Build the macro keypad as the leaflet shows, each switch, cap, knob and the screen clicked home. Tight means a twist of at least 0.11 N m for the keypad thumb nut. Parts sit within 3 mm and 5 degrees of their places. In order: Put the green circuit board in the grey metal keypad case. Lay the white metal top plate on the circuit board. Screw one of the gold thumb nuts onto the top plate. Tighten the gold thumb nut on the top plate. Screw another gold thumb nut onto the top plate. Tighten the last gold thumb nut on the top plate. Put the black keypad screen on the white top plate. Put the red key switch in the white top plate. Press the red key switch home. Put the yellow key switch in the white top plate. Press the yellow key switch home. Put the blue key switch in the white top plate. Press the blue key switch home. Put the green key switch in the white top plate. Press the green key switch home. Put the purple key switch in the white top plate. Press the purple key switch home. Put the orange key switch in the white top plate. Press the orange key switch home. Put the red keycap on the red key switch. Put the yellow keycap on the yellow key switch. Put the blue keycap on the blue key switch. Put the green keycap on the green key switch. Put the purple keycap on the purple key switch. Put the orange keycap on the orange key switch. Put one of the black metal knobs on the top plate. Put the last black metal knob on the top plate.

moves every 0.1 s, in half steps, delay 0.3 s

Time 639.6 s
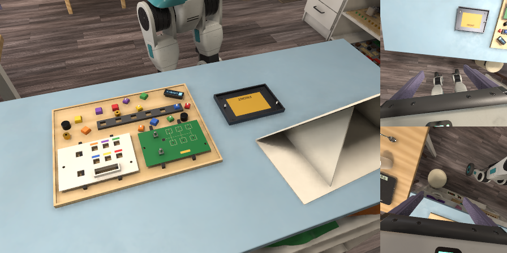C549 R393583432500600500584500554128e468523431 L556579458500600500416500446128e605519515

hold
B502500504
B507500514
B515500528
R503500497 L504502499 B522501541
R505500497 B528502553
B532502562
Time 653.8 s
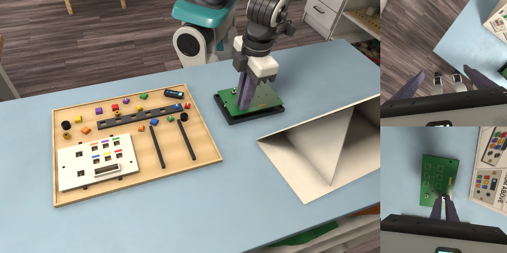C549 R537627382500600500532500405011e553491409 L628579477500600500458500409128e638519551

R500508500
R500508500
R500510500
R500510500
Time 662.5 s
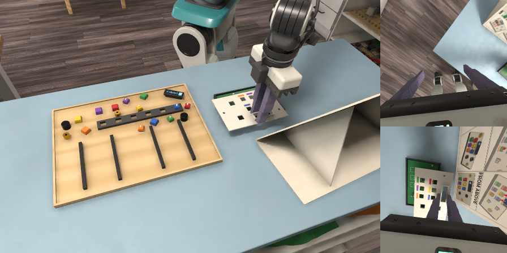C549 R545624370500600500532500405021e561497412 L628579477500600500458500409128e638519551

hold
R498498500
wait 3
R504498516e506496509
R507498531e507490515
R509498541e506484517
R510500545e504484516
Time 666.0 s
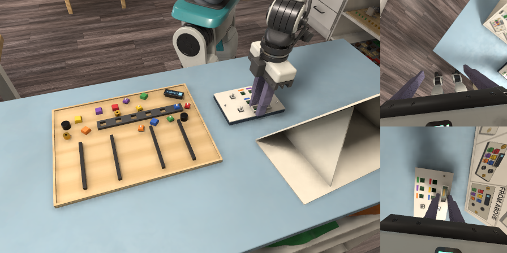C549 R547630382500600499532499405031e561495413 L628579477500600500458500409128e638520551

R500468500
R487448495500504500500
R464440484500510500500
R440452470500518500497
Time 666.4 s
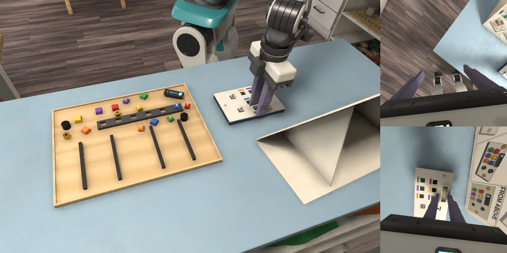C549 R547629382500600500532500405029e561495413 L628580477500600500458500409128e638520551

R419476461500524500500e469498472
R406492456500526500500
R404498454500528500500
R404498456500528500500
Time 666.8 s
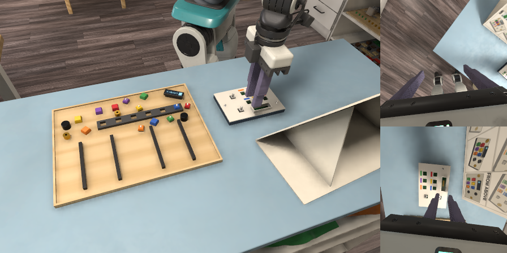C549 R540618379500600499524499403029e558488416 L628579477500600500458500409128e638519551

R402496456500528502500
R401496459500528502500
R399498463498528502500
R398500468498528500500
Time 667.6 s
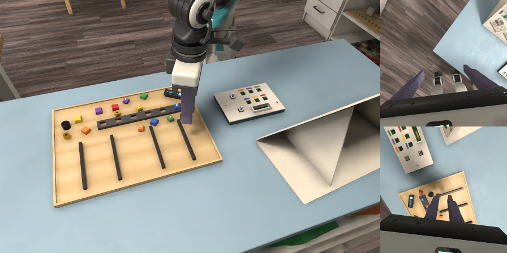C549 R497616361500600500482500402026e537497397 L628579477500600500458500409128e638519551

R393504489498528502500
R392506496498528500500
R393508499498528500500
R394510501498526500500
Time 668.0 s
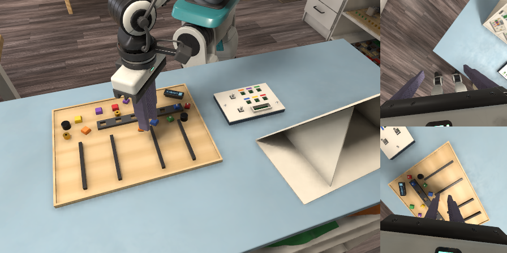C549 R474617356500600500460501408026e522504391 L628579477500600500458500409128e638519551

R396510503498526500500
R396508503500528502500
R396508503500528502500
R412514501498522500500
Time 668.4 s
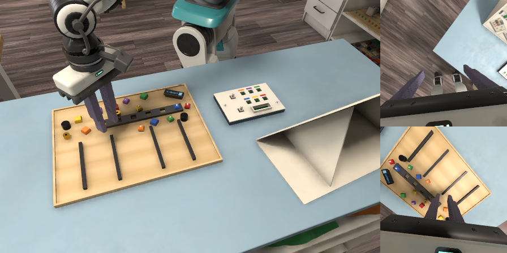C549 R450619356500600500442500418026e506513388 L628579477500600500458500409128e638519551

R443522503498514500500
R473520500498508502500
R491510498
hold
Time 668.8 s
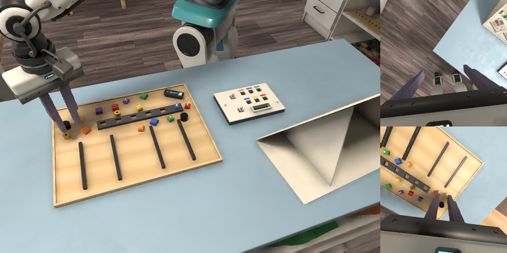C549 R428621357501600501427501431026e489525390 L628579477500600500458500409128e638519551

R500500500
hold
R500508500
R498524500
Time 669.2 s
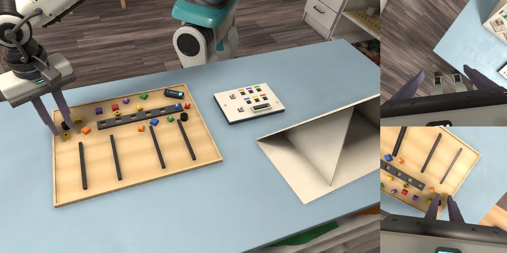C549 R425624357500600500425500434026e486528391 L628579477500600500458500409128e638519551

R498534502
R500532502
R500522500
R500512500
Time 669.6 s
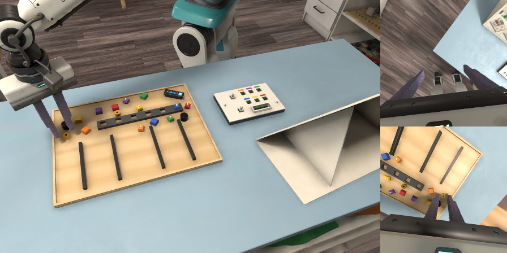C549 R425627357500600500425500434026e485528391 L628579477500600500458500409128e638519551

R500506498
hold
hold
R500500502500500498475
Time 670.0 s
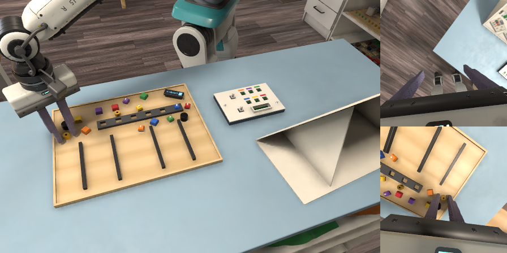C549 R425631357500600500425500434026e483530392 L628579477500600500458500409128e638519551

hold
hold
hold
hold
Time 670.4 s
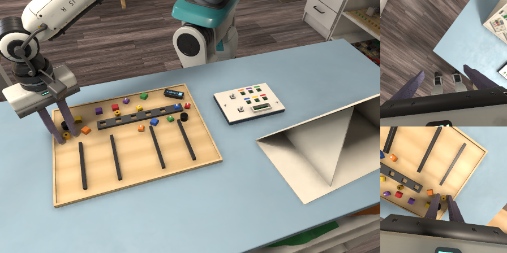C549 R425631357500600500425500434026e483531392 L628579477500600500458500409128e638519551

hold
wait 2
R502476500
R509452502
R534444507500496500500
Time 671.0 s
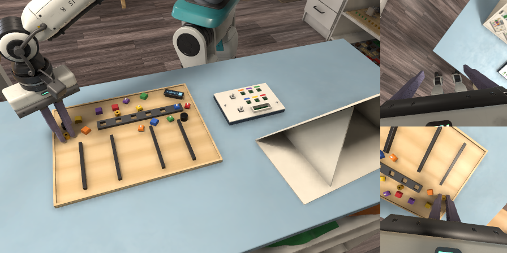C549 R425631357500600500425500434014e483531392 L628579477500600500458500409128e638519551

R563450515500492502500
R586466519500490502500e591440484
R600482525502490500500
R604490526503490497500
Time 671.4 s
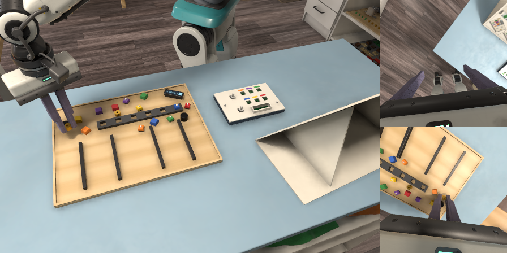C549 R430622358500600499426499433014e489525390 L628579477500600500458500409128e638519551

R606492525503488497500
R606492525502488500500
R606490525502490500500
R604490524502490498500
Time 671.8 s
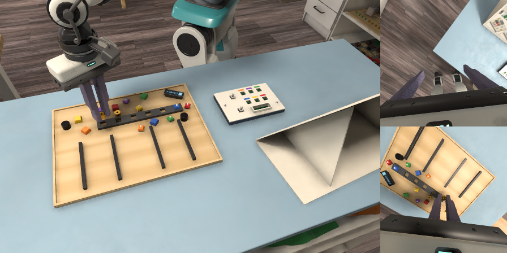C549 R451618363500600499432499427014e508512388 L628579477500600500458500409128e638519551

R604494524502488498500
R604494524502488500500
R604494524502490500500
R604496526502490500500
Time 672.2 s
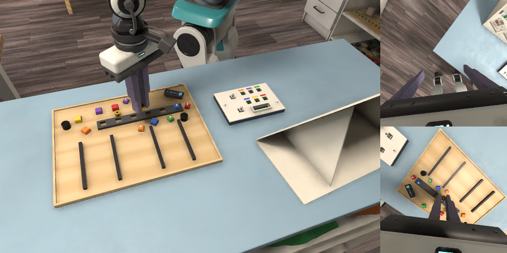C549 R474616369500600499438499421014e525501392 L628579477500600500458500409128e638519551

R602498526500490498500
R602498524500490498500
R604498524502488500500
R604500524502488500500
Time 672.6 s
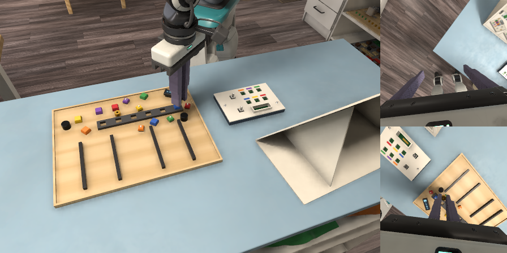C549 R497615374499600500445499417014e541494400 L628579477500600500458500409128e638519551

R604500524500490498500
R602500524500490498500
R602502524502490500500
R604504524502490500500
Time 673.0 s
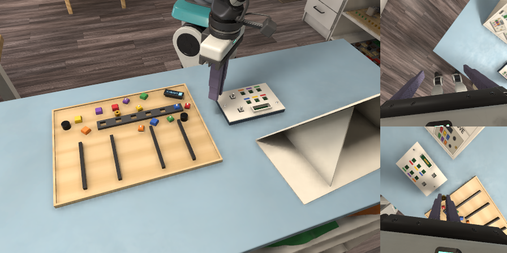C549 R520615379499600500452499412014e555490411 L628579477500600500458500409128e638519551

R604504524500488498500
R604502524500488498500
R597506523502490500500
R574524518502492500500e540532540
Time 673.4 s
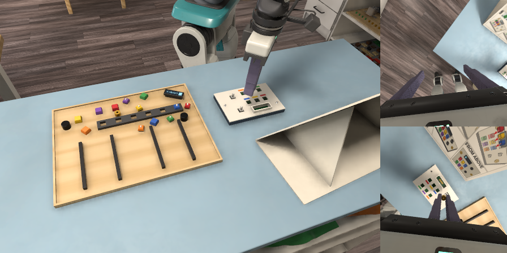C549 R543615385499600500459499409014e568490424 L628579477500600500458500409128e638519551

R547540510e536548523
R523546503e523544501
R506540501e515538495
R500524500e509522496
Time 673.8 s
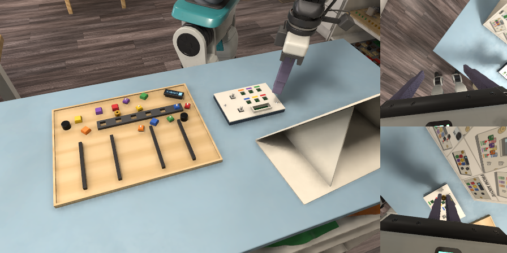C549 R561619389499600500466500406014e578495437 L628579477500600500458500409128e638519551

Re504508499
hold
hold
R500504498
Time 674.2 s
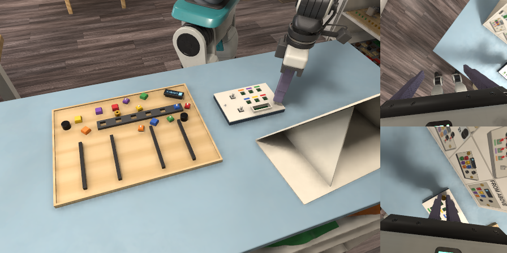C549 R563626390500600500466500406014e582503437 L628579477500600500458500409128e638519551

R499508496
R500508498e504512501
R500508500e508514506
R500506500e510516510
R500506500e508514506
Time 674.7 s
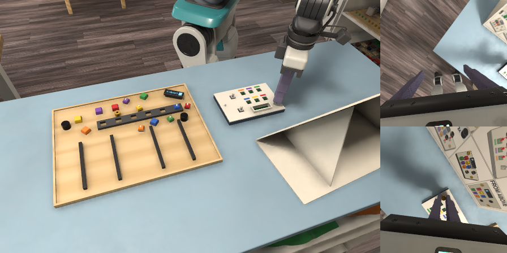C549 R563627389500600500466500406014e582504436 L628579477500600500458500409128e638519551

Re505508505
hold
hold
hold
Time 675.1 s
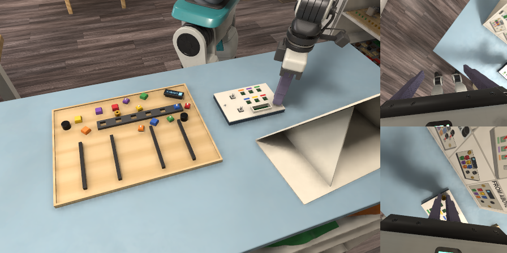C549 R563628389500600500466500406014e584507438 L628579477500600500458500409128e638519551

R500504498500542500500
R500504498500584500500
R500504498498600500500
R500504498498602500500
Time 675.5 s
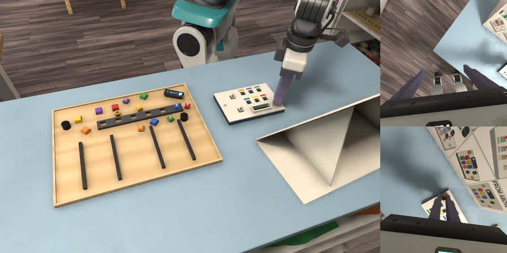C549 R563628389500600500462500407014e584508438 L628579477500600500458500409128e638519551

R500504498500602500500
R500504498500602500500
R500504498498602500500e503506505
R500504498498602500500
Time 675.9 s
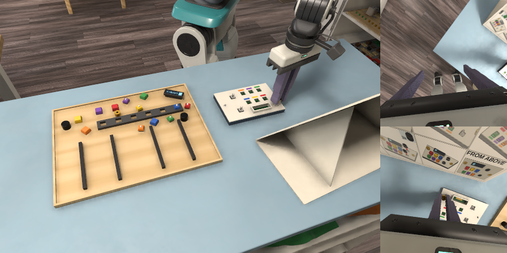C549 R563628389500600500409500458014e585510440 L628579477500600500458500409128e638519551

R500504498500602500500
R498504498500604502500
R498504498500604502500e502504502
R498502498500602500500
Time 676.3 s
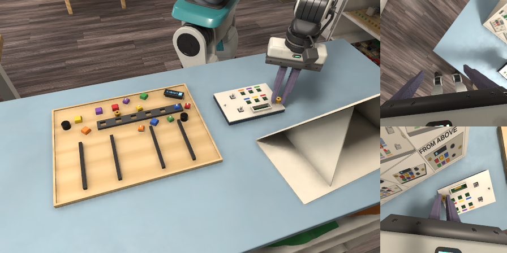C549 R563628389501600500405501532014e586511441 L628579477500600500458500409128e638519551

R498502498500602500500
R498502498500602502500
R498502498500602502500
R498502498500602502500
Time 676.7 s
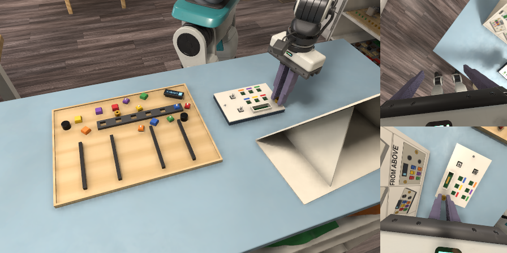C549 R563628389501600500454500589014e586512441 L628579477500600500458500409128e638519551

R498502498500602502500e500502500
R498502500500602500500
R498502500500602500500
R498502500500602502500
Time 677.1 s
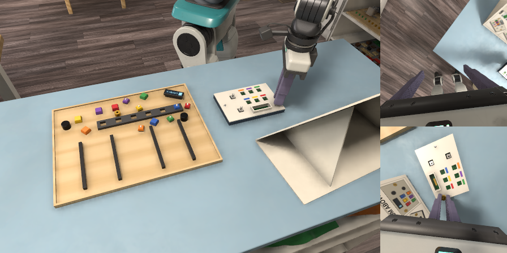C549 R563628389500600500529500596014e587513443 L628579477500600500458500409128e638519551

R498502500500600500500
R498502500500600500500e500500498
R498502500500602500500
R498502500500596500500
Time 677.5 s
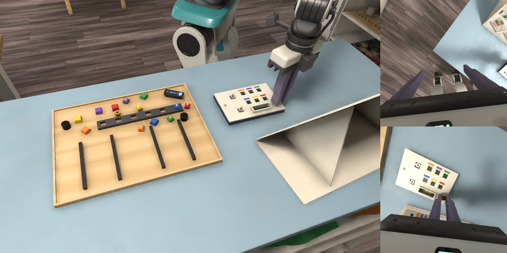C549 R563628389500600500587500549014e587514443 L628579477500600500458500409128e638519551

R498502500502564500500
R498502500502528500500
R498502500500510500500
hold
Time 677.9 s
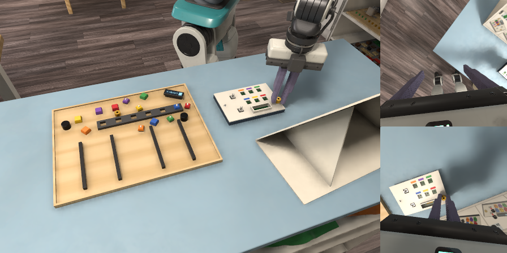C549 R563628389500600499598500479014e587514443 L628579477500600500458500409128e638519551

hold
R498502500500498502510
R498502500500498502507
hold
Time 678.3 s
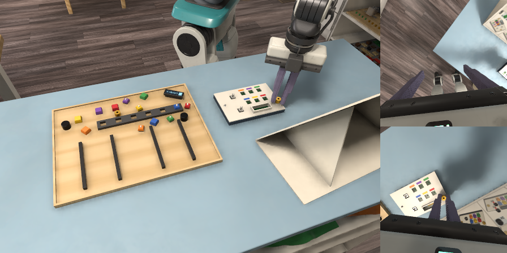C549 R563628389501600500596499471014e587514443 L628579477500600500458500409128e638519551

hold
R502500500500492500500
R502500500500454500500
R502500500500414500500e497494497
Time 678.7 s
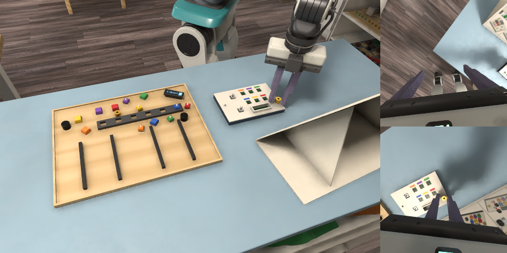C549 R563628389500600500596500472024e587515443 L628579477500600500458500409128e638519551

R500500500500396500500
R500500500500392500500
R500500500500390500500
R500500500500392500500
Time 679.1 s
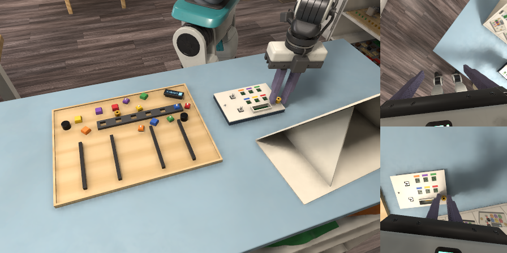C549 R563629389500600500599500515021e587514443 L628580477500600500458500409128e638519551

R500500500500392500500e497494495
R500500500500392500500
R500500500500392500500
R500500500500392500500
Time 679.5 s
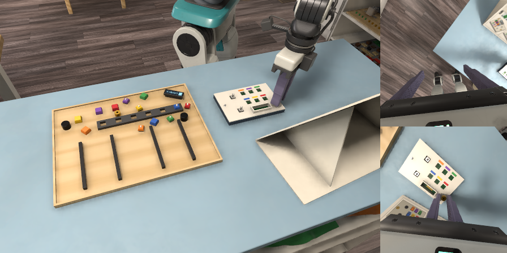C549 R563629389500600500556500583021e587514443 L628579477500600500458500409128e638519551

R500500500500392500500e497494495
R500500500500392500500
R500500500500392500500
R500500500500392500500
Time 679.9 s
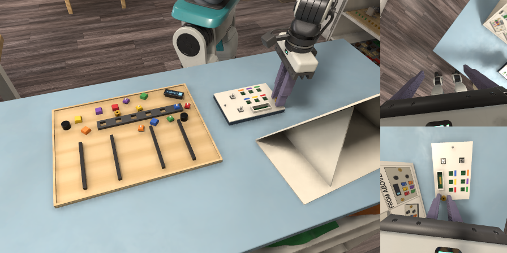C549 R563628389500600500477500597021e587513442 L628579477500600500458500409128e638519551

R500500500500392500500e497492495
R500500500500392500500
R500500500500392500500
R500500500500392500500
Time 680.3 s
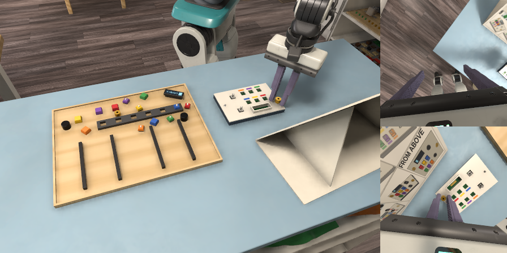C549 R563629389500600500413500549021e586512441 L628579477500600500458500409128e638519551

R500500500500392500500
R500500500500392500500e494490491
R500500500500392500500
R500500500502392500500
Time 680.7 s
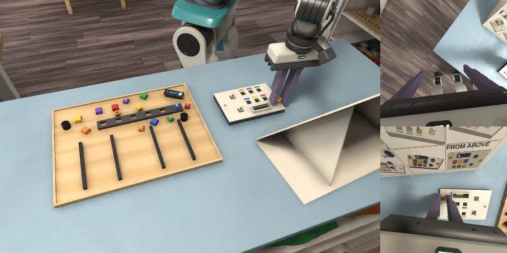C549 R563628389500600500405500470021e586511441 L628579477500600500458500409128e638519551

R500500500502390500500
R500500500500390498500
R500500500500392498500e492484490
R500500500500392500500
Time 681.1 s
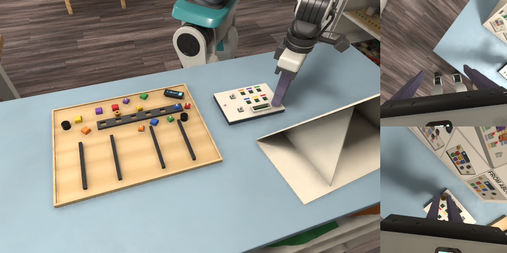C549 R563629389500600500457500410021e585509439 L628579477500600500458500409128e638519551

R500500500500392500500
R500500500500400500500
R500500500500438500500
R500500500500478500500
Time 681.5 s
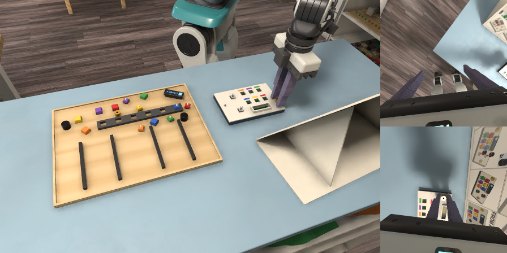C549 R563629389500600500538500407021e583506437 L628579477500600500458500409128e638519551

hold
R500500500500500500479
hold
hold
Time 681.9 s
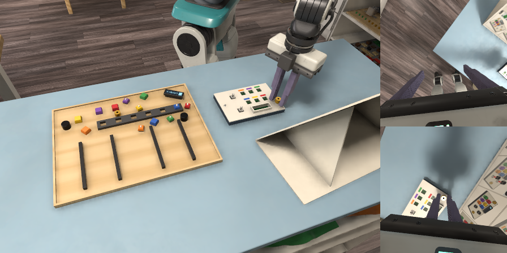C549 R563629389500600500570500428021e582505436 L628579477500600500458500409128e638519551

hold
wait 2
R500500500500508500500
R500500500500546500500
R500500500500586500500
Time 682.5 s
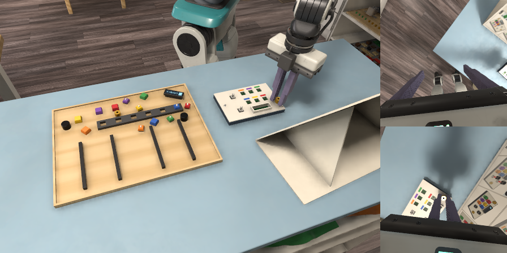C549 R563629389500600500570500428015e582505436 L628579477500600500458500409128e638519551

R500500500500604500500
R500500500500608500500
R500500500500608500500e503506505
R500500500500606500500
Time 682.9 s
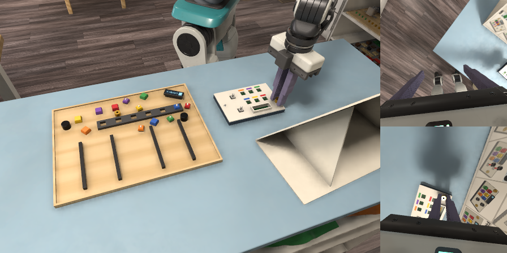C549 R563629389500600500542500409015e583506437 L628579477500600500458500409128e638519551

R500500500500606500500
R500500498500608500500
R500500498500608500500
R500500498500608500500
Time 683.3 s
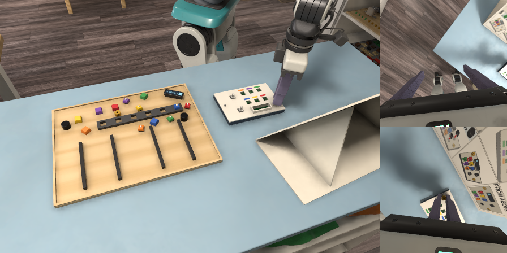C549 R563629389500600500463500407015e584508439 L628579477500600500458500409128e638519551

R500500498500608500500
R500500498500606500500e503504503
R500498498500606500500
R500498498500608500500
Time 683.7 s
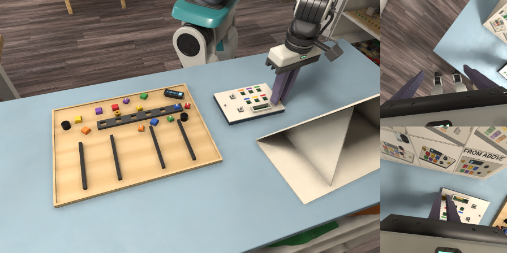C549 R563629389500600500407500464015e585511440 L628579477500600500458500409128e638519551

R498498498500608502500
R498498498498608502500e500502502
R498498498498608502500
R498498498500608500500
